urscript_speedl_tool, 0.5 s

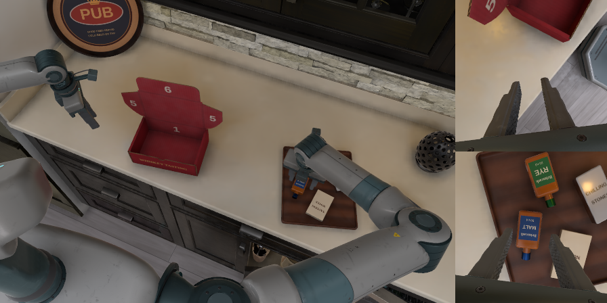R 236 1091 550, 9 98 15, 89 -1 -46, 59. L -438 972 711, 10 99 7, 37 2 -93, 33. Base. Camera 1151, 0 85 52, 100 1 0

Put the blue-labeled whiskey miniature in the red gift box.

speedl(in_tool([-0.006, -0.001, 0.037, -0.02, 0.00, 0.10]), a=5) # right
rq_move(137) # right
speedl(in_tool([0.000, 0.000, 0.000, 0.00, 0.00, 0.00]), a=5) # left
rq_move(190) # left
set_base([0.000, 0.000, 0.000])
